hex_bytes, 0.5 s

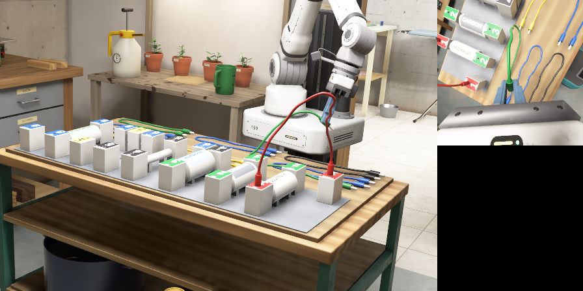R 303 383 1633, -31 95 -11, 5 13 99, 13. Base. Camera 1424, 2 28 96, 100 -6 0

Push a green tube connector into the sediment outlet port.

A7B6D08488A3C1F662FF3800800800
